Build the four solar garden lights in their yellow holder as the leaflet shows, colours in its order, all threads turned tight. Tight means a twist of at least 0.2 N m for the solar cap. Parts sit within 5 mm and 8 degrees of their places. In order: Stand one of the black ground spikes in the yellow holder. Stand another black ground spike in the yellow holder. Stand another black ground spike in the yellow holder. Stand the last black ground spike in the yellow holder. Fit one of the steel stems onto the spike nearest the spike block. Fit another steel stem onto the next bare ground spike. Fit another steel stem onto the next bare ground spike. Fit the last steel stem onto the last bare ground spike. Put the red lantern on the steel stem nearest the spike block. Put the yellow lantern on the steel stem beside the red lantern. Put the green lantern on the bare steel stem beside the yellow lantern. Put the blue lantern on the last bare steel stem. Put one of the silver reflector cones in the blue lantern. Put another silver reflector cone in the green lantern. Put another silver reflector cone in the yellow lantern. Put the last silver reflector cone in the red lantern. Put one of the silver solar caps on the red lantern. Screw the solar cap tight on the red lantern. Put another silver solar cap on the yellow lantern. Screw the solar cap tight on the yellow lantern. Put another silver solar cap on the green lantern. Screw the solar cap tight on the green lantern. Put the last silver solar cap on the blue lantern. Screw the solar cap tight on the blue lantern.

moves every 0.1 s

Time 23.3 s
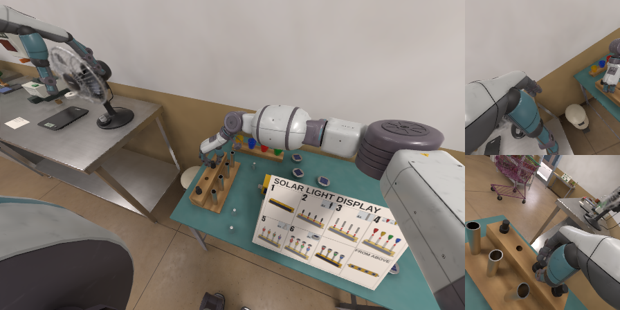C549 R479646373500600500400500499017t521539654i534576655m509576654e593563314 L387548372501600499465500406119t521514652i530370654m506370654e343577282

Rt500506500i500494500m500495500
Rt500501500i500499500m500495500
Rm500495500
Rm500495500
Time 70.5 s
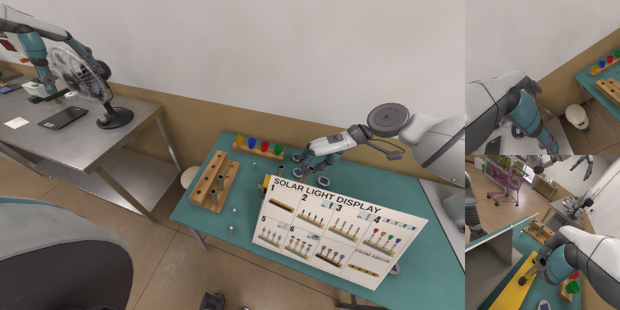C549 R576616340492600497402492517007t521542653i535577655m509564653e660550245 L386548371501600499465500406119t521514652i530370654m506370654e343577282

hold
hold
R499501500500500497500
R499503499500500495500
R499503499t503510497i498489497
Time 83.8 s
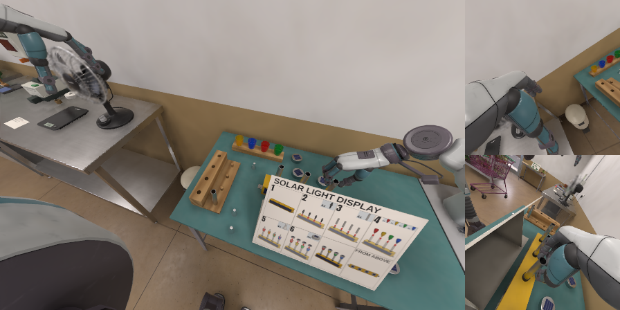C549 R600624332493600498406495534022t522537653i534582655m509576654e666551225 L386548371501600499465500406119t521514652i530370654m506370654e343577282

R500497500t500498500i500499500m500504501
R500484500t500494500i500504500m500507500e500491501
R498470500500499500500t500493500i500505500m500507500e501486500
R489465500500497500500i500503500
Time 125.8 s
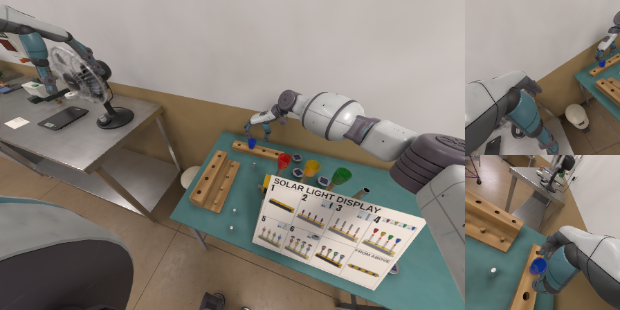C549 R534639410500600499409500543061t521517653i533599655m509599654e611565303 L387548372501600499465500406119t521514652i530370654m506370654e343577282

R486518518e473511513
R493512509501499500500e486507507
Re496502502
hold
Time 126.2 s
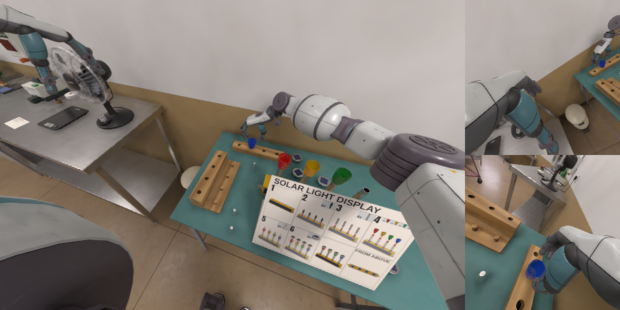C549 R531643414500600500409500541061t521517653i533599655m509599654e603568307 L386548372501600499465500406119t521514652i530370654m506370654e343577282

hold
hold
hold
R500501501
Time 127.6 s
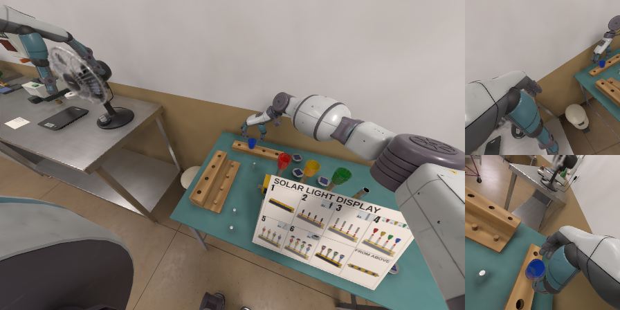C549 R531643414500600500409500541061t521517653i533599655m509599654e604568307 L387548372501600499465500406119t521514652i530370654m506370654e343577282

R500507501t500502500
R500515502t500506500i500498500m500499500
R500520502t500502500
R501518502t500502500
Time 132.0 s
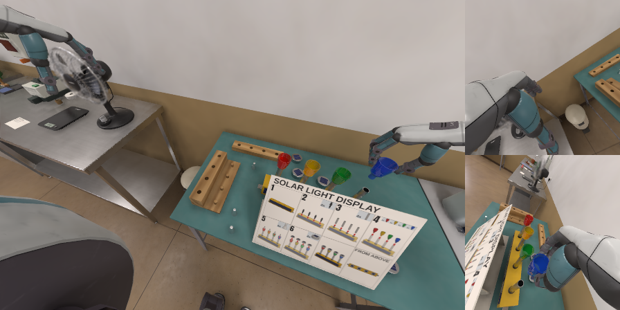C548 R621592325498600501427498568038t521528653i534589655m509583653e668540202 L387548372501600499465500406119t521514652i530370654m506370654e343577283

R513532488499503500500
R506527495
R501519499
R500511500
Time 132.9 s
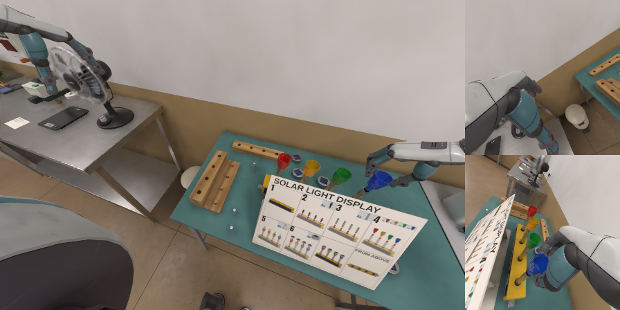C549 R624603323498600500428498570038t521528653i534589655m509583653e668542198 L387548372501600499465500406119t521514652i530370654m506370654e343577282

hold
R500502500
R499504501
R500505501
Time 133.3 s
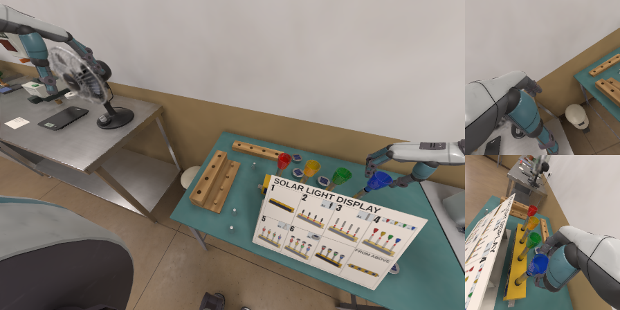C549 R623604323498600500428498570038t522527653i534589655m509582653e668543198 L387548372501600499465500406119t521514652i530370654m506370654e343577282

R500504501
R500505500
R500507499
R500505499
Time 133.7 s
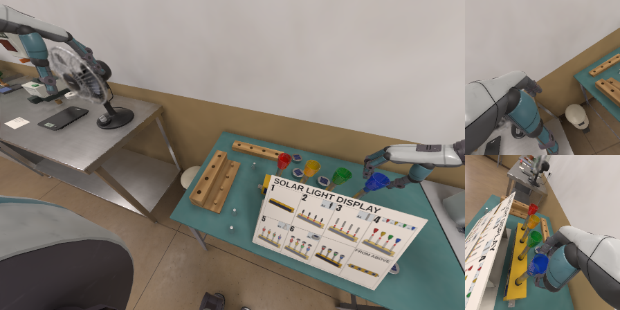C549 R623606323498600500428498570038t522527653i534589655m509582653e668543198 L387548372501600499465500406119t521514652i530370654m506370654e343577282

R500502500
hold
hold
R500507500
R500513500t501511498i498491498m500499499
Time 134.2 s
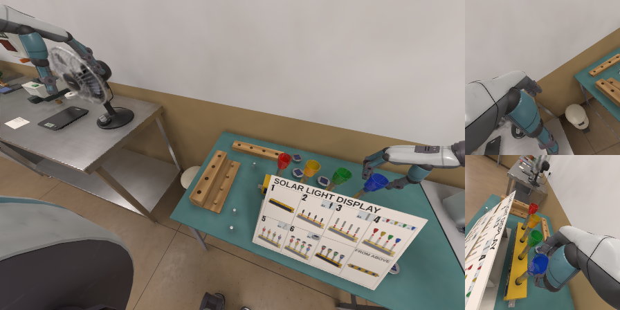C549 R623608323498600500428498570038t522527653i534589655m509582653e668544198 L387548372501600499465500406119t521514652i530370654m506370654e343577282

R500512500t500504500i499497500m500499500
R500505500500501500500t500499500i500501500m500501500
R500503499
Rt500499500i500501500m500501500
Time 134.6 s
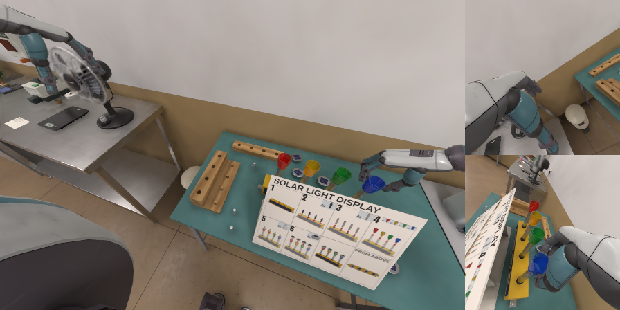C549 R623611323498600500429499570041t521525653i534590655m509583653e668544199 L387548372501600499465500406119t521514652i530370654m506370654e343577282

Ri500501500m500502500
Rt500497500i500503500m500504500
Rt500496500i500504500m500507501
Rt500497500i500502500m500508501
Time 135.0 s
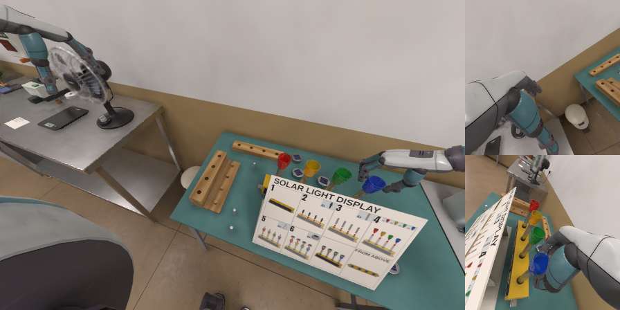C549 R623611323498600500429499570048t521522653i534594655m509589654e668544198 L386548372501600499465500406119t521514652i530370654m506370654e343577282

Rt500499500
R500498500t500501500i500499499
R500490500t500499500i500501499m500503500
R500481500e500492500
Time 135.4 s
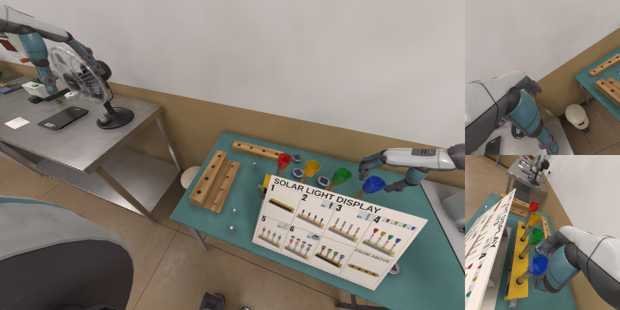C549 R623608323498600500429499570051t521522653i534594654m509594654e668544198 L386548372501600499465500406119t521514652i530370654m506370654e343577282

R500476501
R500476501
R500486500
hold
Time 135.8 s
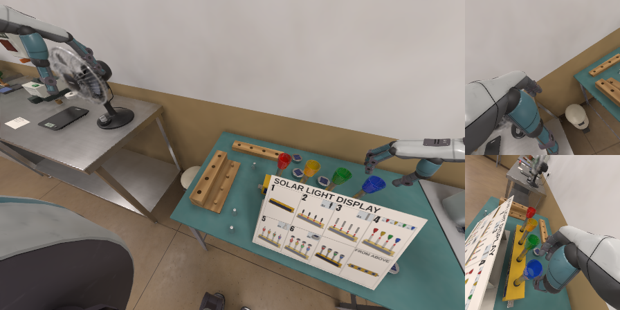C549 R624601323498600500429498570053t521521653i534595654m509595654e668542198 L387548372501600499465500406119t521514652i530370654m506370654e343577283

hold
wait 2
Rt500499501i499502501m500499500
Rt500492501i497510502m499489496
Rt500480501i494518502m498470475
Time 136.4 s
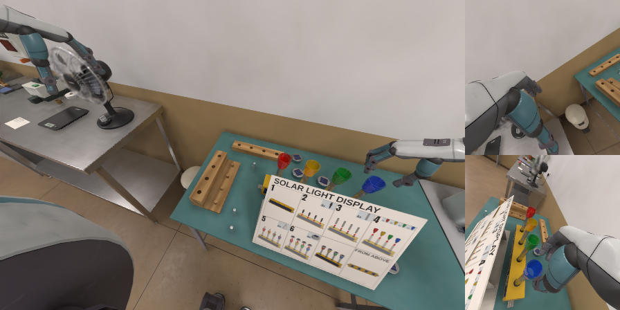C549 R623601323498600500429498570057t521517654i532601656m508588652e668542198 L387548372501600499465500406119t521514652i530370654m506370654e343577282

Rt500471499i492525500m499462451
Rt501477499i492521498m501475452
Rt500483497i493515496m501489469
Rt500493498i496507497m501499486
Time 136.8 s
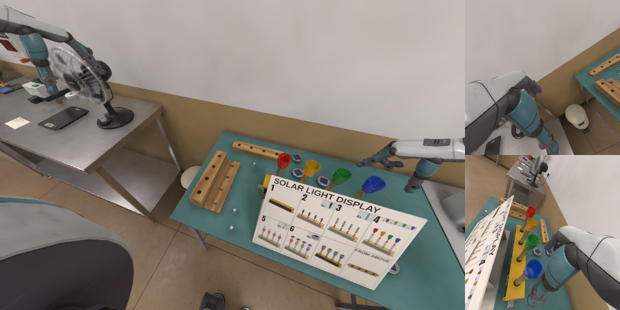C549 R623601323498600500429498570082t521488653i522627654m508554599e668542198 L387548372501600499465500406119t521514652i530370654m506370654e343577282

Rm501499493
Rm500500495
R506499502t500507502i500492502
R519496505500501500500t500511502i500488502m500500499
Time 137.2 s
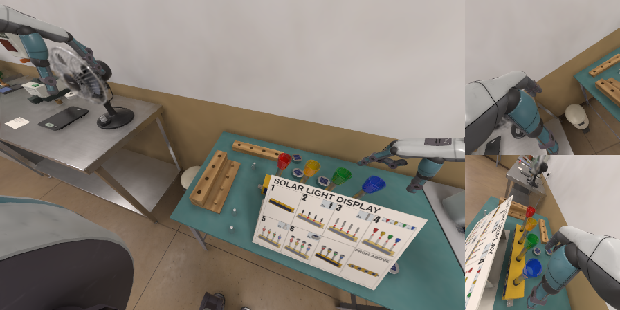C549 R625600324498600500429498570079t521490653i522625654m508554593e668542198 L387548372501600499465500406119t521514652i530370654m506370654e343577282

R533496508500503500500t500513501i500486501
R544501509500504500500t500512500i500488500
R548511507500503499500t500509499i500489500
R545523501500503499500t500509500i500490500
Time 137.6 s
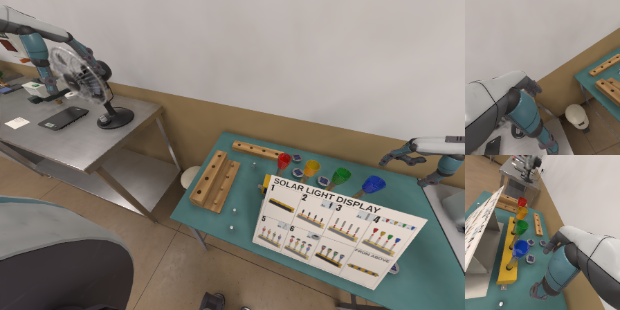C549 R644603327498600500432499574056t521505653i522608655m509554593e668542199 L387548372501600499465500406119t521514652i530370654m506370654e343577282

R536534494500503499500t500510500i500489500
R525542488500504499500t500511500i500489500e499505490
R516547485500504499500t500511500i500489500e499504489
R508548482500503499500t500510500i500489500e499505488
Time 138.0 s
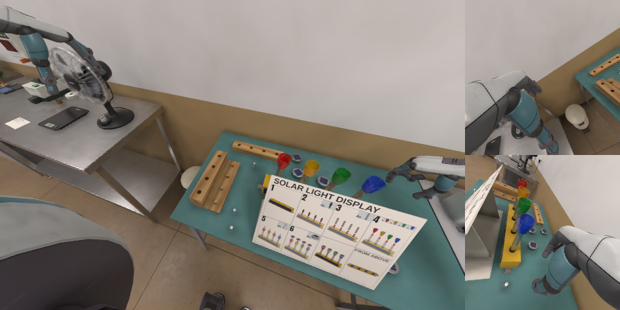C549 R654621322498600500436499577037t521517653i522595655m509554593e667545196 L387548372501600499465500406119t521514652i530370654m506370654e343577283

R502549481500503499500t500510500i501489500e499506488
R498548480501503499500t500509500i501489500
R495546480501503499500t500510500i500495500
R493543481500503499500t500510500i500496500
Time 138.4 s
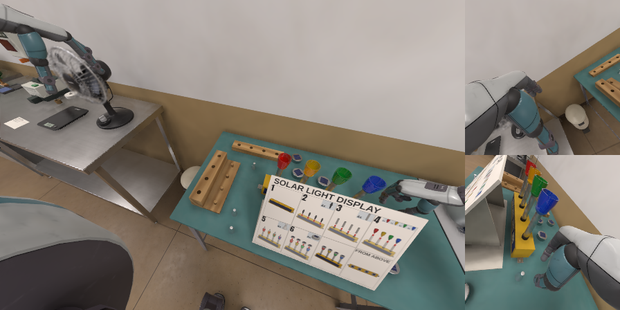C549 R652641313499600500440500580020t521529653i523584655m509554593e667547191 L386548372501600499465500406119t521514652i530370654m506370654e343577282

R493538483500503499500t500501500i500497500
R494530486t500499500i500499500
R495521491500501500500t500501500i500499500
R497509496500501500500i500498500
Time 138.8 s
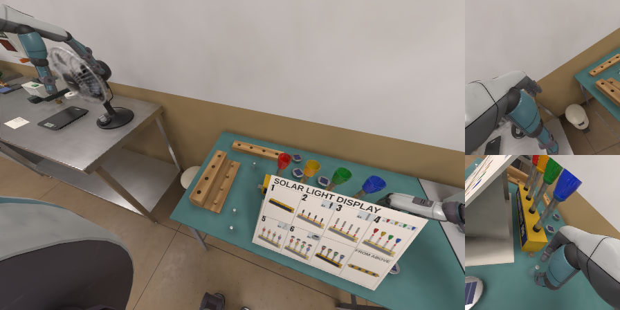C549 R650653308500600500442500581017t521531653i523582655m509554593e666550188 L386548372501600499465500406119t521514652i530370654m506370654e343577282

Rt501509498i501493498m500500497
Rt500503500i500499500m499500500
Rm500500501
R499504501t500500501i500501501
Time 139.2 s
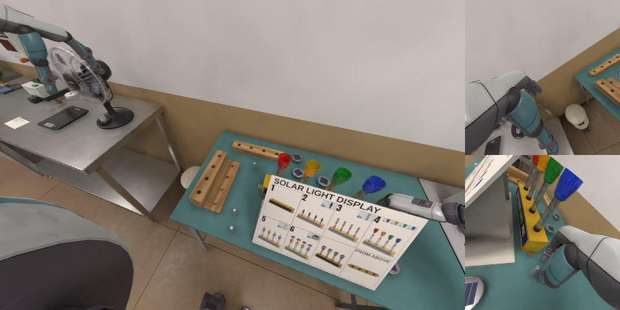C549 R650653308500600500442500582012t521535653i523580655m508554593e666550188 L386548372501600499465500406119t521514652i530370654m506370654e343577282

R498512503t500501500
R498518503t501506499i501494499m500500498
R499519502t500502500i500499500m499500500
R500516500m500500501
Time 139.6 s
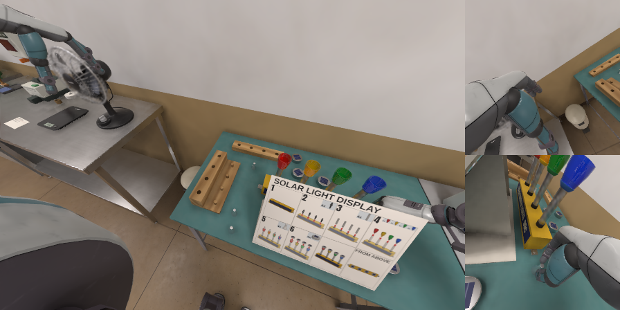C549 R650660309500600500442500582007t522538653i524577654m508554592e666552191 L386548372501600499465500406119t521514652i530370654m506370654e343577282

R500508500m500500501
hold
hold
hold
Rt500504500i500498500
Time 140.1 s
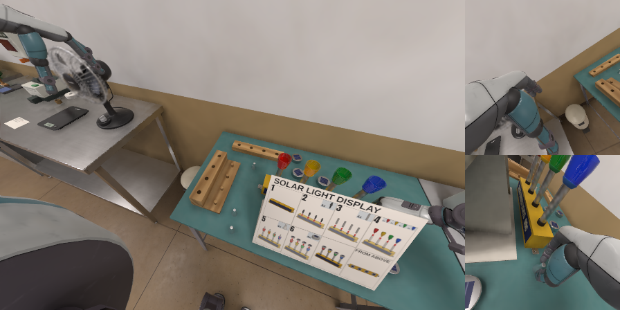C549 R650661309500600500442500582008t522537653i524578655m508554593e666553192 L386548372501600499465500406119t521514652i530370654m506370654e343577282

Rt499506500i500496500
hold
Rt500505500i501496500
Rt500505500i500496500
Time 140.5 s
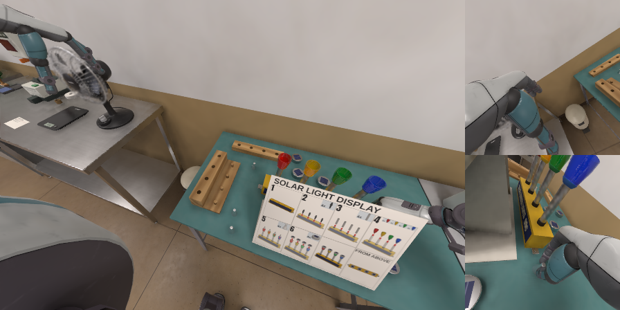C549 R650661309500600500442500582000t521544654i524574655m508554593e666553192 L386548372501600499465500406119t521514652i530370654m506370654e343577282

Rt500505500i500496500
Rt500503499i500498499
Rt501506498i501494498m500500497
Rt501509497i501491497m500499496
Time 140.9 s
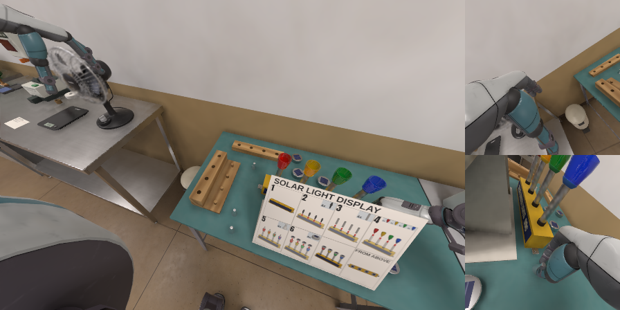C549 R650661309500600500442500582000t521545653i524573655m508554591e666553192 L386548372501600499465500406119t521514652i530370654m506370654e343577282

Rt501509497
R500491500t501510497i502490497m500500496
R499472500m500500496
R499455501t501509497m500500496e500484487
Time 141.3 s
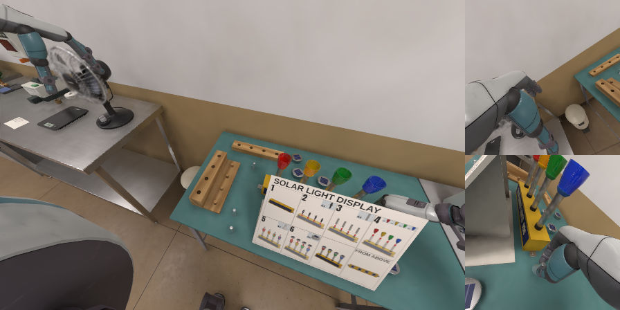C549 R649653309500600500442500582000t521546653i525573655m509554586e666551190 L386548371501600499465500406119t521514652i530370654m506370654e342577282

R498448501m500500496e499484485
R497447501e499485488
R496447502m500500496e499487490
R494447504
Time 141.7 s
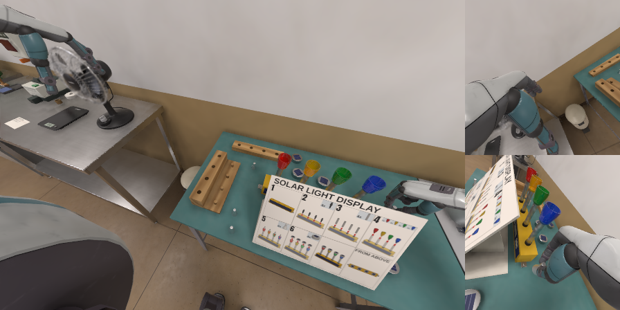C549 R648630310500600500442500582000t521546653i525573655m509554582e666545184 L386548372501600499465500406119t521514652i530370654m506370654e343577282

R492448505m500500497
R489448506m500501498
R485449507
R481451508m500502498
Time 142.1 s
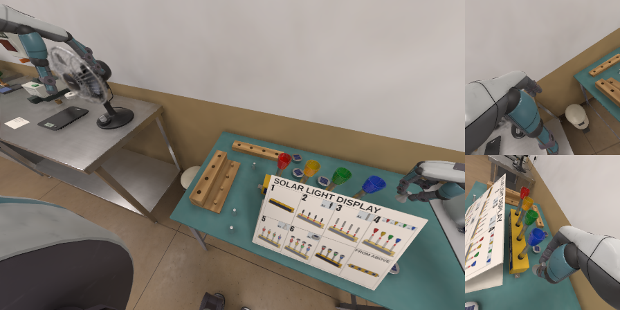C549 R642608312500600500442500582000t521546653i525573655m509555580e666542182 L386548372501600499465500406119t521514652i530370654m506370654e343577282

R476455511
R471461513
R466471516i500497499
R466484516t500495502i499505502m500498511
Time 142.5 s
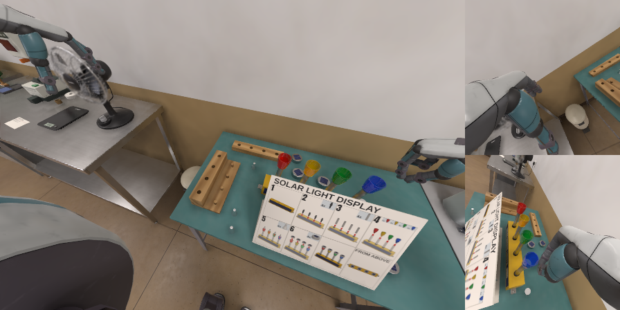C549 R629593318500600500442500582000t522551652i525567653m509556578e667540187 L386548372501600499465500406119t521514652i530370654m506370654e343577282

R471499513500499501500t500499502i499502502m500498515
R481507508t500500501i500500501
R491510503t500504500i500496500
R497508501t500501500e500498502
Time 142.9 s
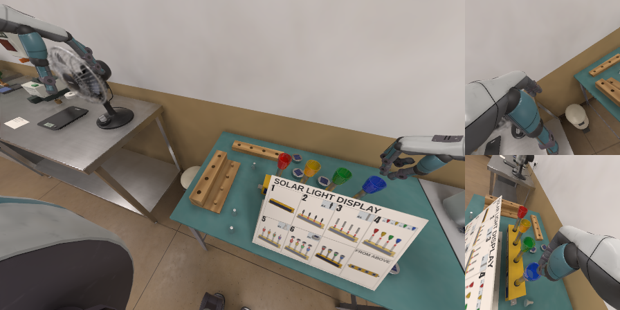C549 R622596321500600500442500581000t521550653i525568655m509554593e667541193 L386548372501600499465500406119t521514652i530370654m506370654e343577282

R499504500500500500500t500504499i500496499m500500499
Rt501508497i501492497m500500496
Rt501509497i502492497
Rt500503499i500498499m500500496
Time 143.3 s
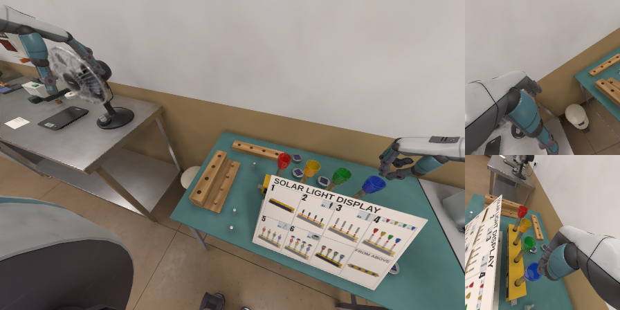C549 R622596321500600500442500581000t522551653i525567655m509554589e667541193 L387548372501600499465500406119t521514652i530370654m506370654e343577282

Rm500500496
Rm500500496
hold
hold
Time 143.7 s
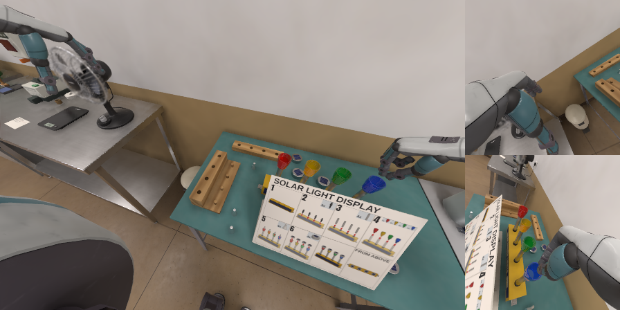C549 R622596321500600500442500581000t521551653i525568655m509554585e667541193 L386548372501600499465500406119t521514652i530370654m506370654e343577282

hold
Rt500502499
R503500501500499500500i500498499
R514502504500495500500t500496500i500503500m500500502
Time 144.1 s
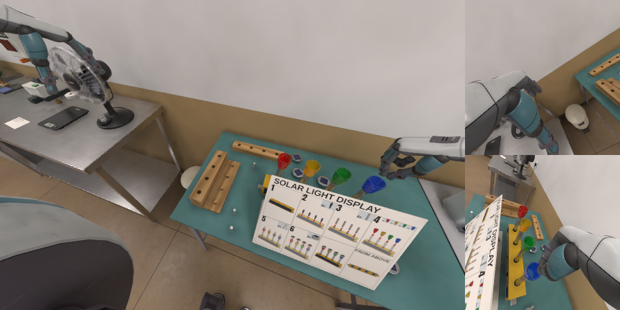C549 R623596322500600500440500580000t521550653i525568654m509554585e667541193 L387548372501600499465500406119t521514652i530370654m506370654e343577282

R526506507501491499500t500488501i499511501m500500506
R534517509501488499500t500483501i498515501m500500507
R537528509501486500500m500500506
R535536509501485500500
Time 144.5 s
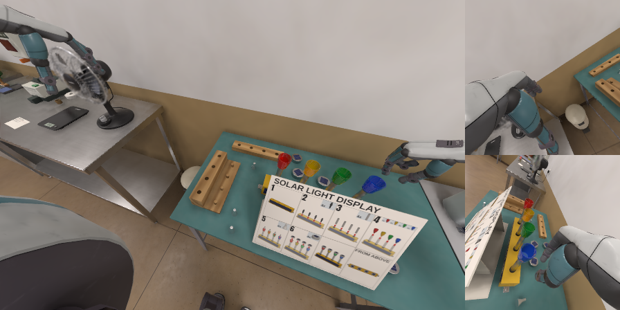C549 R638605325500600502426499568013t521535654i523582655m509554593e668543198 L387548372501600499465500406119t521514652i530370654m506370654e343577282

R531539508501485499500m500500501
R527542507501485498500e500510522
R523544506501485498500e499511523
R519545505501485498500e498514524
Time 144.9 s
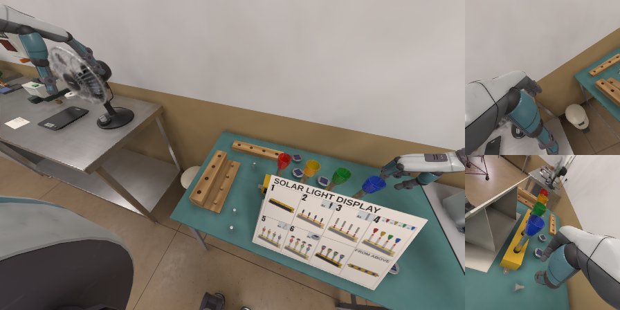C549 R649624328501600503413499549015t521533654i523583655m509554593e668548207 L387548372501600499465500406119t521514652i530370654m506370654e343577283

R517547504501485499500e497516524
R514549503501485499500e497518525
R510549502501485499500e496519524
R507545502501487498500e495519522
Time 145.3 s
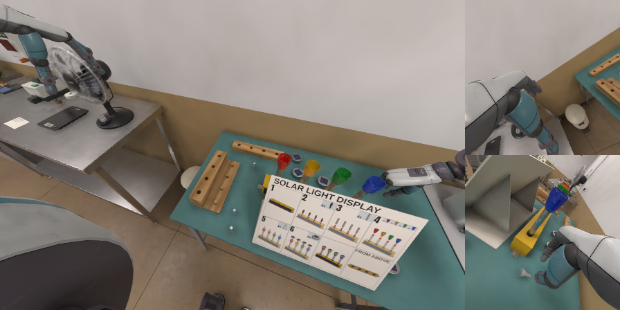C549 R654644329500600505404499529015t521533654i523583655m509554593e666556218 L386548371501600499465500406119t521514652i530370654m506370654e342577282

R504538501502488498500e495516520
R502532500501490499500
R501525499500493499500
R500513500
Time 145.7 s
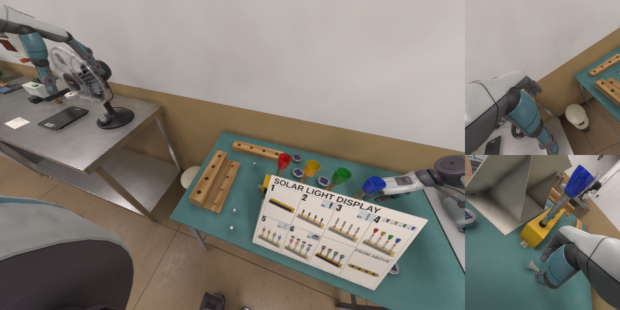C549 R655657330501600507401500516015t521533654i523583655m509554593e664562225 L386548372501600499465500406119t521514652i530370654m506370654e343577282

hold
hold
hold
Rt500501500
hold
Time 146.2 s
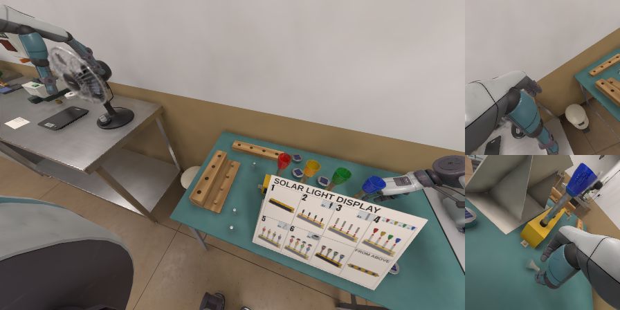C549 R655657330501600507401500516015t521533654i523583655m509554593e664563225 L387548372501600499465500406119t521514652i530370654m506370654e343577282

R500501501498500500500t500502500i500498500
R499503503490499502500
R498506506481499503500
R497509508476499503500
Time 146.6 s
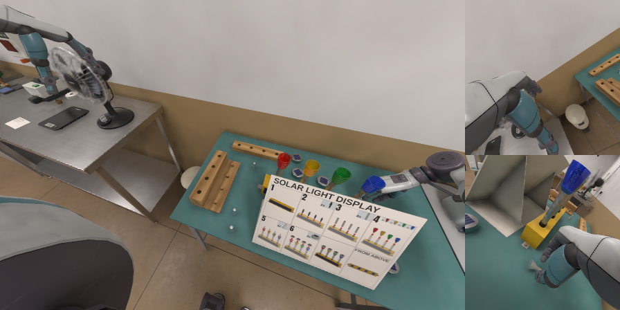C548 R655658330498600493401500515012t521535654i523581655m509554593e661565235 L387548372501600499465500406119t521514652i530370654m506370654e343577283

R498510508475499503500e477510561
R498509507475498503500
R498508506478498503500t500502500i500499500
R497510504485499501500
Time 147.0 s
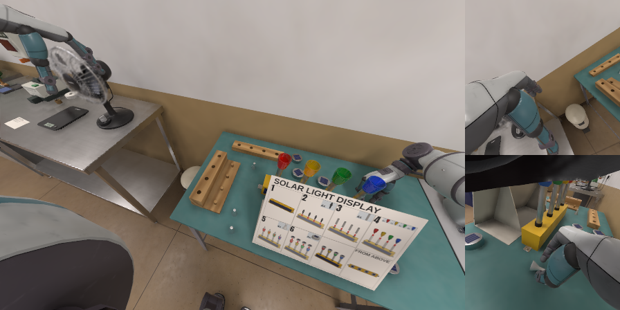C549 R654662331493591460401499514012t521535654i523581655m509554593e650571259 L387548372500600499465499406119t521514652i530370654m506370654e343577282

R498511501492500500500
R499509500
R500507499
hold
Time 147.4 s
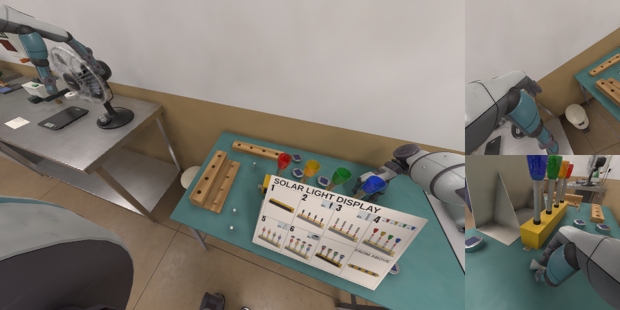C549 R653665332493588454401499514010t521537653i523580655m509554593e645575266 L386548372501600499465500406119t521514652i530370654m506370654e343577282

hold
hold
R500501501t500501500i500498500
R501500502t500502500i501496500
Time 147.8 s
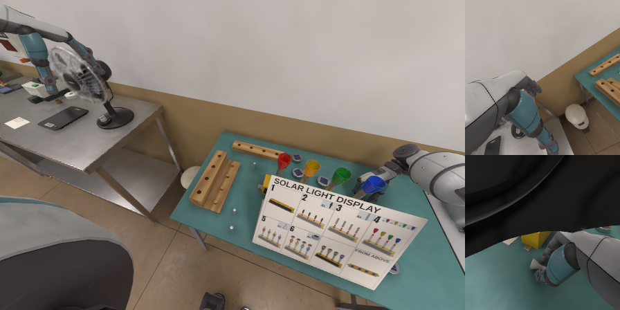C549 R653665332493588454401500514009t522537654i523580656m509554593e645575266 L387548372501600499465500406119t521514652i530370654m506370654e343577282

Rt499505500i501493500
R501500501t499505500i501493500
Rt500505500i501493500
Rt500506500i501492500
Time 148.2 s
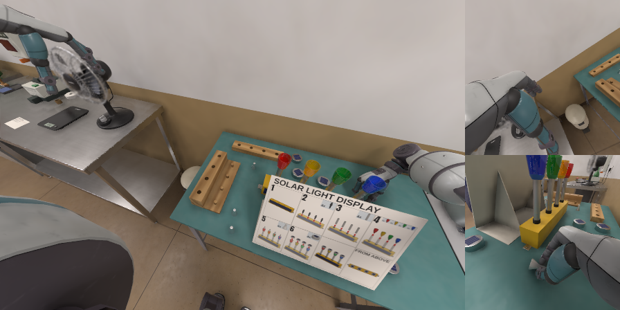C549 R654665332493588454401500514000t522542654i524572656m509554593e645575266 L387548372501600499465500406119t521514652i530370654m506370654e343577282

Rt500505499i501493499
Rt500502499i501495498
Rt500505498i501493497m500500498
Rt500509497i500496498m500499496
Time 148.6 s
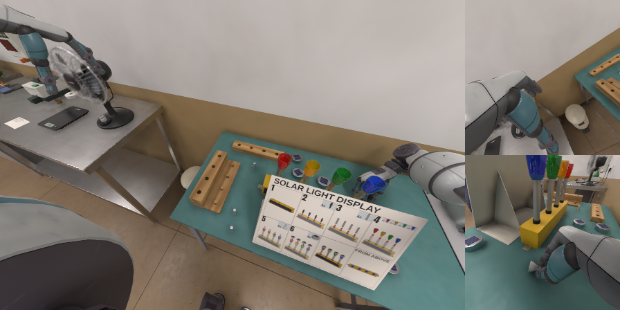C549 R654665332493588454401500514000t521541654i525565655m509554593e645575267 L387548372501600499465500406119t521514652i530370654m506370654e343577282

R500498500t501510497i500498498
R500495500t501509498m500500496
R501494500i500499499m500500496
R500495499t500508499i500497499m500500496
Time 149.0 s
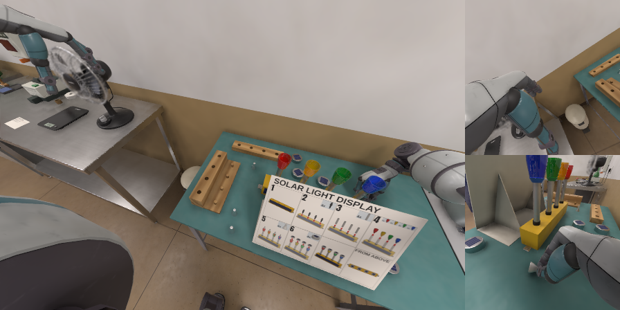C549 R654664332493588454401500514000t522546653i526561654m509554587e645574266 L387548372501600499465500406119t521514652i530370654m506370654e343577282

R500496500t501509498i501496499m500500496
Rt501510498m500500496
Rt500507498i500498499m500501497
R500500500t500507499m500501500
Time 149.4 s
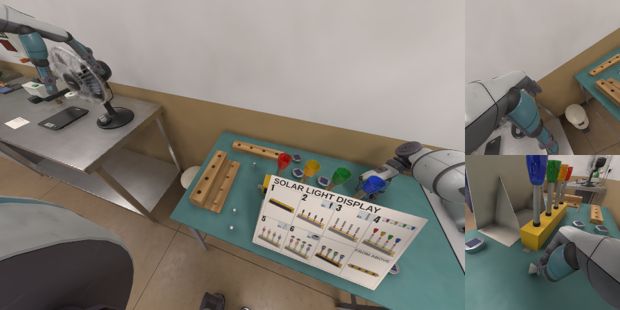C549 R654663332493588454401500514000t521548653i526563655m509554583e646573265 L386548372501600499465500406119t521514652i530370654m506370654e343577282

Rt500505499i500498499m500501502
Ri500499500m500500504
Rt501504499i500502500m500500505
Rt501503499m500500505
